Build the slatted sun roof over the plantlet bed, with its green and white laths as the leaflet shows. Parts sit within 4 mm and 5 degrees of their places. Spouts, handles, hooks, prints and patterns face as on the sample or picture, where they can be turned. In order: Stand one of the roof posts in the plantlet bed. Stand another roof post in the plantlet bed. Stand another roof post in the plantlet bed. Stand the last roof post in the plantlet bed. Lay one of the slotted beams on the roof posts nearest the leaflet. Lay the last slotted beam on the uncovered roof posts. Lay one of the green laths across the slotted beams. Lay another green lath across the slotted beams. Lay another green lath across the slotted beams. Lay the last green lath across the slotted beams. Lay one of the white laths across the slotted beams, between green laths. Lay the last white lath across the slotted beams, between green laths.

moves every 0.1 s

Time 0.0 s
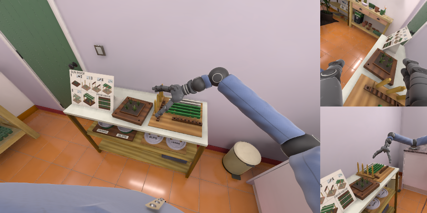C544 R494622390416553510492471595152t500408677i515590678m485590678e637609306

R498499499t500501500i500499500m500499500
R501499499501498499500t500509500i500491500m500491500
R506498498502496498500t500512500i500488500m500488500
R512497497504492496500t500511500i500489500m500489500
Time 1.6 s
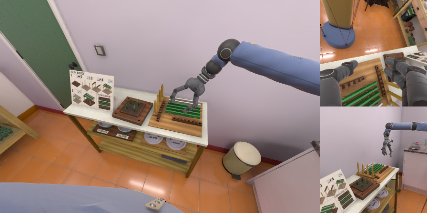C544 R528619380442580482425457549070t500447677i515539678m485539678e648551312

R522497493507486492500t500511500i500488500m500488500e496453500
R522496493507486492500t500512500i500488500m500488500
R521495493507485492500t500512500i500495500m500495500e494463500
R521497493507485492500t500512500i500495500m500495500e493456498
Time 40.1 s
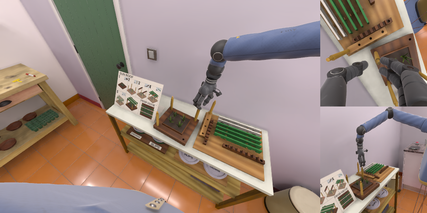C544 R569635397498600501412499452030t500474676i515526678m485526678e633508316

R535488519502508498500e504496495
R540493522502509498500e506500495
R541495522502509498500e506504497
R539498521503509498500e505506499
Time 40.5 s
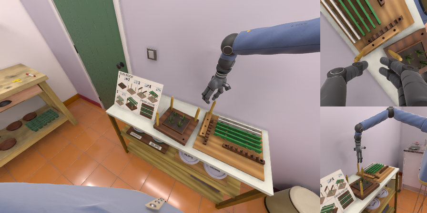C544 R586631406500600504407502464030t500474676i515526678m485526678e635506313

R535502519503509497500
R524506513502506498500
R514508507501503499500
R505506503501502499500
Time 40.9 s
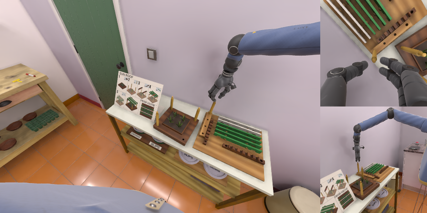C544 R599634413502600506404504473030t500474676i515526678m485526678e637509313

R500502500
hold
hold
hold
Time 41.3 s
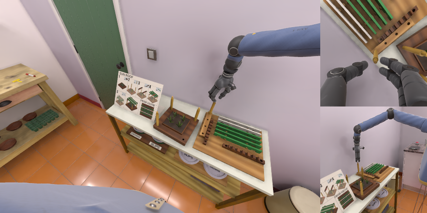C544 R599635413503600506404505474030t500474676i515526678m485526678e637510313

hold
R499508500
R499518500
R499525500
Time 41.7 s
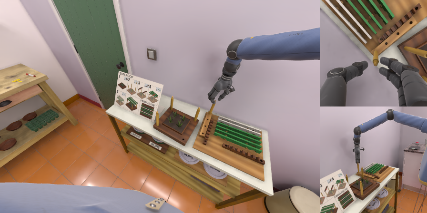C544 R599640413503600506404505474030t500474676i515526678m485526678e637513314

R499527499t500504500i500496500m500497500
R498527499t500505500i500495500m500496500e499519507
R499522499i500495500e497514507
R498512499t500505500i500495500m500496500e498510505
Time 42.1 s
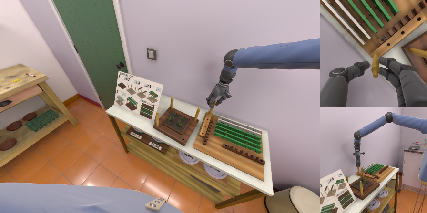C544 R599652413503600506404505474021t500478676i515521678m485523678e637519317

Rt500505500i500495500m500496500
Rt500505500i500495500m500496500
Rt500505500i500495500m500496500
Rt500505500i500495500m500496500
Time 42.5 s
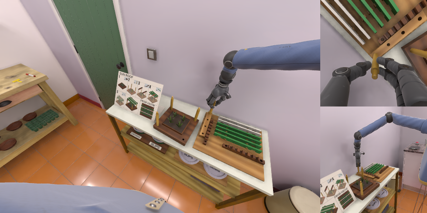C544 R599652413503600506404505474011t500484677i515516678m485518678e637520317

Rt500500501i500495500m500496500
Rt500502499i500498499m500499500
Rt500506497i500496498m500497499
Rt500510495i500494497m500495498
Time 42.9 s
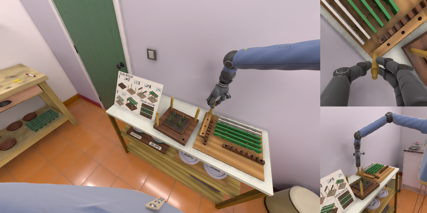C544 R599652413503600506404505474010t500484677i515515678m485517678e637520317

Rm500494497
R499497499t500510496i500493497m500493497
R499489499t500509497
R498480499m500494498
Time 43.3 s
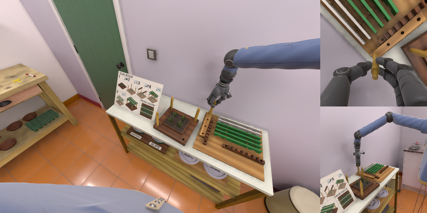C544 R599649413503600506404505474007t500486676i515514678m485517677e637519316

R495470497
R490465492
R479468481
R468477470e501483492
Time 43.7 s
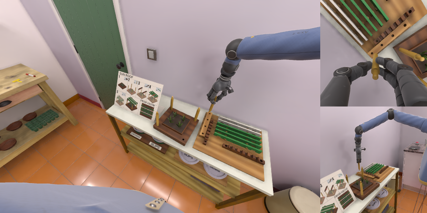C544 R593636407503600507404505474007t500486676i515514678m485517677e638511312

R462489464
R460497463
R459501463
R459503463498500500500e497500503
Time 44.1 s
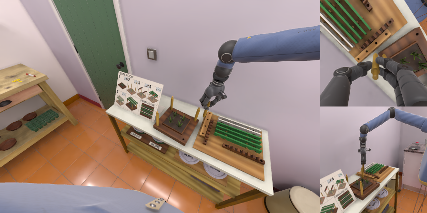C544 R576635391504600507404505474007t500486676i515514678m485517677e639507310

R458503462e495499504
R458502462e495500505
R459502462499500501500e495501505
R459501463
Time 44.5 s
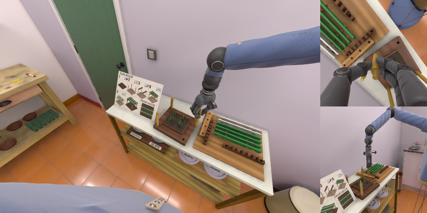C544 R558636375503600506404505474007t500486676i515514678m485517677e637506312

R459502462
R460503463e488504511
R461506465e486504513
R466508469e486507513
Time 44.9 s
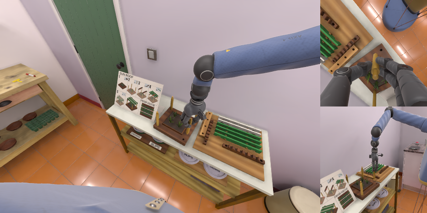C544 R542639359503600506404505474007t500486676i515514678m485517677e630507317

R478511480e492510510
R491512492499499501500e499511505
R498507498e503508501
R499502499
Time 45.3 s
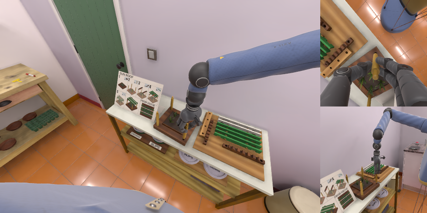C544 R538643355502600505404504473007t500486676i515514678m485517677e628510321

hold
hold
hold
hold
hold
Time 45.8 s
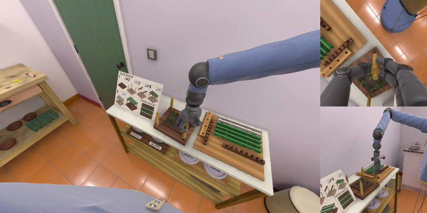C544 R538643355502600505404504473007t500486676i515514678m485517677e628510321

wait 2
R500499500
hold
R499499499
R498499499
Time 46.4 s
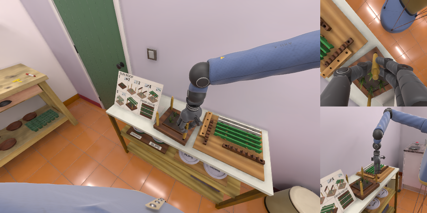C544 R538643355502600505404504473007t500486676i515514678m485517677e628510320

hold
R499501499
R499504499501501500500
R499506499
R499508499
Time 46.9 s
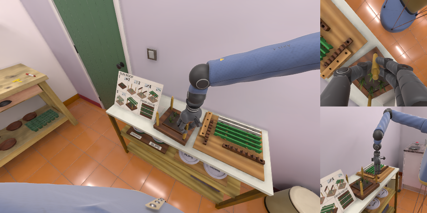C544 R538645355502600506404504474007t500486676i515514678m485517677e628511321

R499508499
R499508499
R499505500
hold
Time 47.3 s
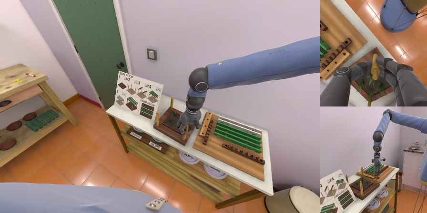C544 R539648355502600506404504474007t500486676i515514678m485517677e629514322

R499501500
hold
hold
R498505499t500511495i500492497m500491496
R498509499t500519491i500486495m500484494
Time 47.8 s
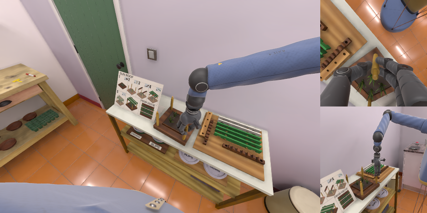C544 R539649355502600506404504474007t500486676i515514677m485517677e629515322

R499511500t500525487i500481492m500480491
R499510500i500481492m500479491
R499507499499500499500
R499504499
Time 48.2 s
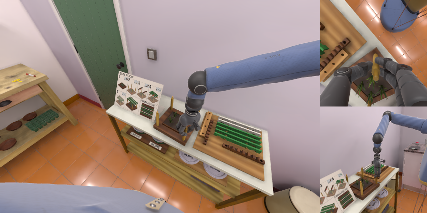C544 R538652355502600506404504474004t500488675i515512677m485516677e628517323

Ri500483493
hold
hold
R500503499
R500501499
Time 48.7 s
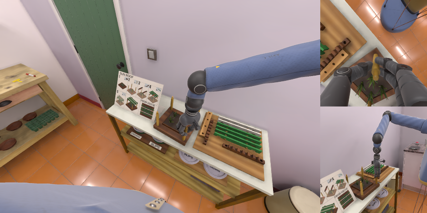C544 R539652355502600505404504474004t500488675i515512677m485516677e628517323

R500500499
Rt500518492i500487495m500484494
Rt500506497i500495498m500494498
R499500499t500499500i500501500m500501500
R499500499t500498500i500502500m500502500
Rt500497500i500503500m500503500
Rt500496500i500505500m500504500
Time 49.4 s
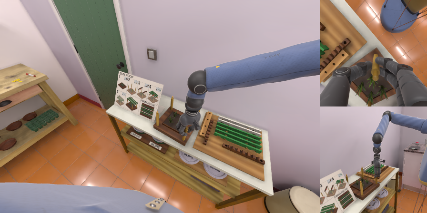C544 R539652355503600505404504474009t500485676i515513677m485520677e628517323

R499499499t500489500i500513500m500509500
Rt500490501i500514501m500511501
Ri500510501m500507501
Ri500503501m500500501
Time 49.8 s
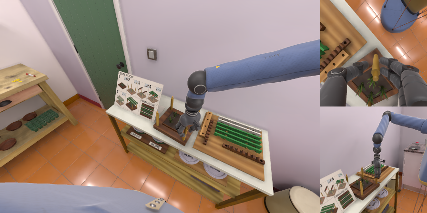C544 R539652355503600505404504474031t500475676i515526678m485529678e628517323

Rm500496500
Rt500499500
R498497500i500499500m500498500
R498488500e502491496
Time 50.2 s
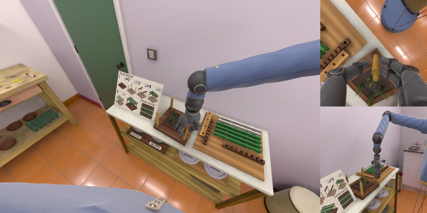C544 R539651355503600505404504474030t500473676i515526678m485526678e628517323

R499479499e503484493
R499470499e504480491
R500464500e503477489
R508465498499497499500e508475484
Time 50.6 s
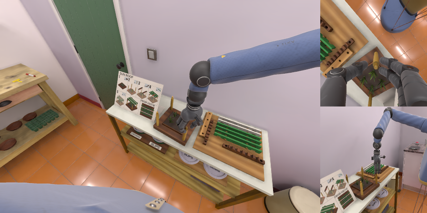C544 R539639355503600506404504474030t500473676i515526678m485526678e629507319

R518469495497494498500
R532486492495491497500
R543504490493488496500
R547515490492487495500e517503488
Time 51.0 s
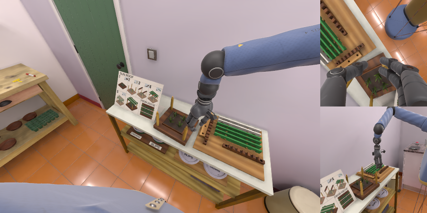C544 R550632353506600501407505463030t500473676i515526678m485526678e636502311

R546518490493486494500e513503491
R545518490493486494500e512505492
R544518489493487495500e511505492
R545519489493487495500
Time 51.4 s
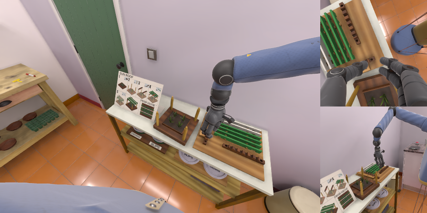C544 R574642347514599491419506442030t500473676i515526678m485526678e641503307

R545518489493487494500
R545518490493487494500
R546519490494487495500e507508496
R545519489494487495500
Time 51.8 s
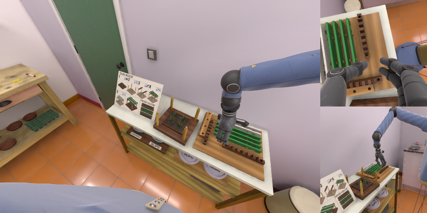C544 R595651343524596484433505426030t500473676i515526678m485526678e646506304

R544519489493487495500
R542522490494488495500
R538525491495489495500e503514503
R526523493496492496500
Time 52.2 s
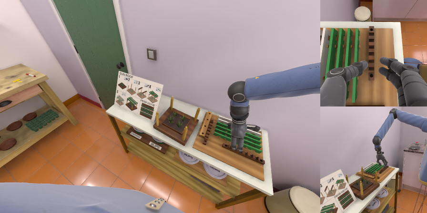C544 R614661338533592480448500415030t500473676i515526678m485526678e648511303

R513518497498495497500
R503511498
R499503499
hold
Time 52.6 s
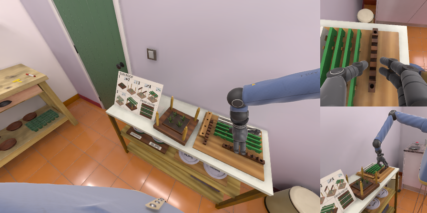C544 R618667337536591480452500413030t500473676i515526678m485526678e648514305

hold
R499499500
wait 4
R498498500
hold
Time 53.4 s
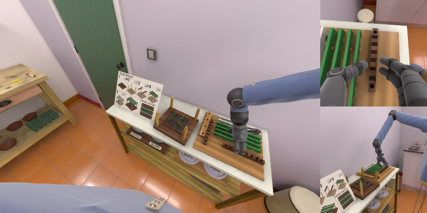C544 R618666337536591480451500413030t500473676i515526678m485526678e648514305

hold
hold
R501504498
R503510497
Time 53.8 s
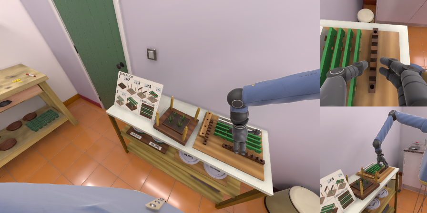C544 R619668337536591480451500413030t500473676i515526678m485526678e648515305

R505514496
R505515496t500504500i500496500m500496500
R505514496t500508500i500493500m500493500
R503511497t500507498i500495498m500495498
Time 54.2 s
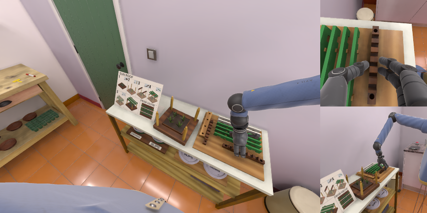C544 R621675336536591480451500413021t500478676i515522678m485522678e650520305

R501506498t500502500i500497500m500497500
hold
Rt500510497i500492498m500492498
Rt500521491i500484494m500484494
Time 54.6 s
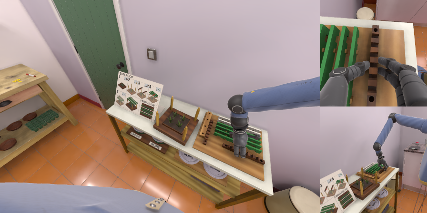C544 R622676335536591480451500413019t500479676i515520678m485520678e651521305

R499498500t500527487i500480492m500480492
R498489500t500525488i500480492m500480492
R496478500500499500500e500484495
R489467504500497500500e494475497
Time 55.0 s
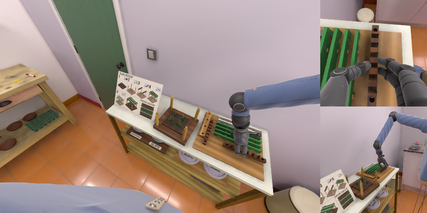C544 R621672335536591480452500412015t500481675i515519677m485519677e650518304

R480459510500493500500
R468462516500489500500
R461469521500486499500
R456477523499484499500e466484524
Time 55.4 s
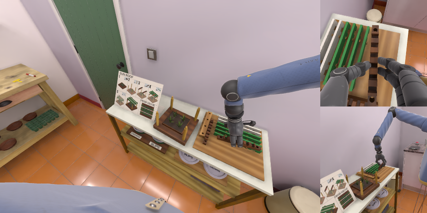C544 R607655344539591488469501405015t500481675i515519677m485519677e642506308

R453481525499483500500e463485525
R454482525500483500500
R453482524500483500500
R454482524500483500500
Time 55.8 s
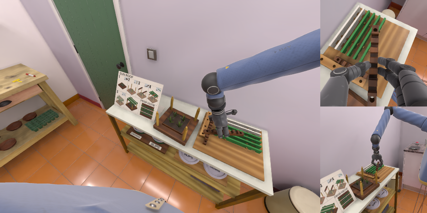C544 R589648353541591497492500400015t500481675i515518677m485519677e626500318

R454481524500483500500e457477515
R454481524501483500500e449468513
R454482524501483500500e457477510
R453482525500483500500e466486509
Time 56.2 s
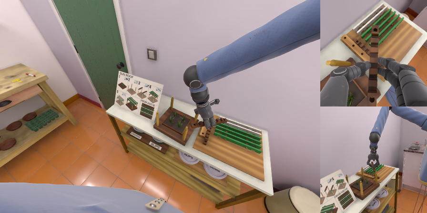C544 R567640366541591509521500402015t500481675i515518677m485519677e605489324

R454482524500483501500e470490507
R455482524500483501500e472490506
R455482524500483500500e472493506
R454482524500483500500e473493505
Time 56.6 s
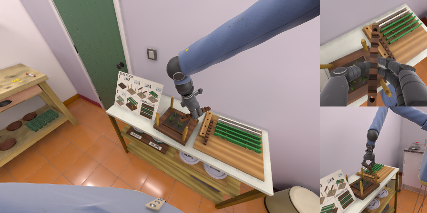C544 R547632377537591518546499411015t500481675i515518677m485519677e591484327

R454482524501482500500e474492503
R454482524501482500500e481499505
R455482524501483500500e484503506
R454484525500483501500e481500505
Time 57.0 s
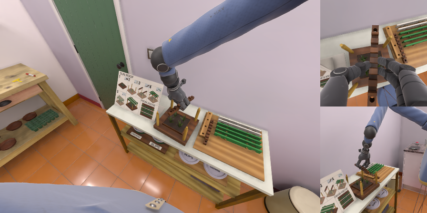C544 R527625388531591528568500426015t500481675i515518677m485519677e580482328

R455487524500483501500
R459498521501485500500
R466511517501487500500
R480517510501492500500
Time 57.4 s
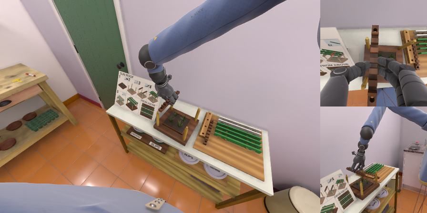C544 R512625397525591533581499441015t500481675i515518677m485519677e570484332

R494515503
R500508499
R501502498
hold
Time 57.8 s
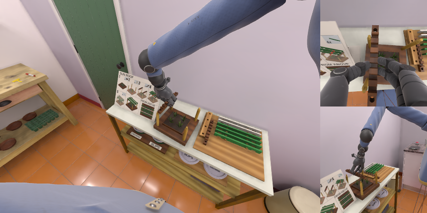C544 R510630398524591534582500443015t500481675i515518677m485519677e569487333

hold
hold
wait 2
R500499499
R501499498
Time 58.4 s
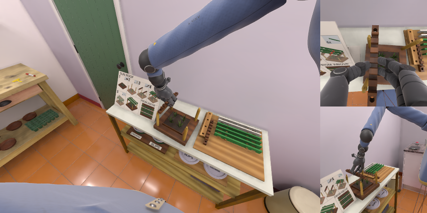C544 R511630398524591534582500443015t500481675i515518677m485519677e569487333

hold
hold
R499499499
hold
R497500501
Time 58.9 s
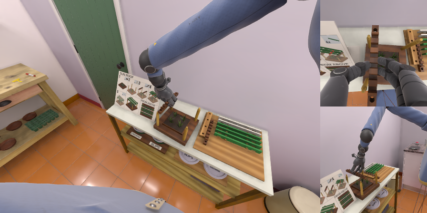C544 R511630398524591534582500443015t500481675i515518677m485519677e570487333

R493501504500501501500
R489503506
R487504507501501501500
R489505506
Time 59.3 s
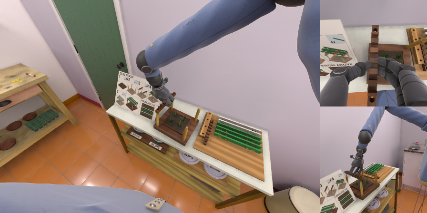C544 R506632400523591534581501442015t500481675i515518677m485519677e567490335

R495506503e500513506
R499508499e507518507
R500509498e510519507
R500509499e508516506
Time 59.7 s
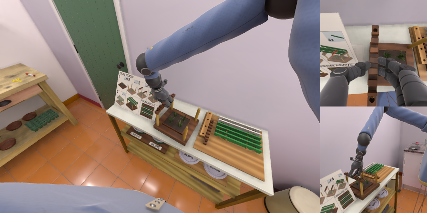C544 R506636401523591534581502442015t500481675i515518677m485519677e568495337

R500509499
R499508499500499500500
R499508499
R499506499
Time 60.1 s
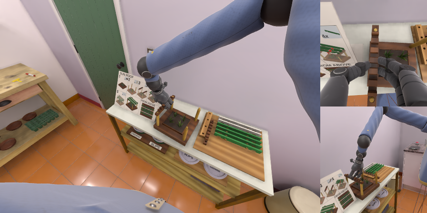C544 R506639401523591535582502442015t500481675i515519677m485519677e569499339

hold
hold
R500503499
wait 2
R500502499t500513495i500490496m500490496
R500501499t500499500i500499500m500499500
Rt500498500i500501500m500501500
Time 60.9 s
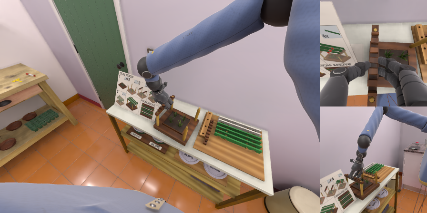C544 R506639401522591535582502442016t500481675i515519677m485520677e569499339

R500500499t500497500i500503500m500503500
R500499499t500497500i500504500m500504500
R499496499t500495500i500506500m500506500
R497489496t500494501
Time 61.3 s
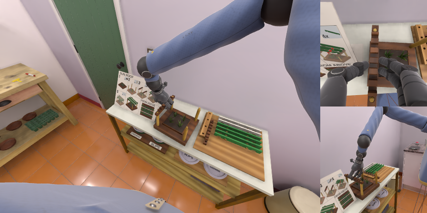C544 R506638401523591535582502442027t500475676i515524677m485525677e569499339

R496481492i500504501
R498472488m500502501
R503469484i500501500
R517480478500499500500t500504499i500497499m500498500
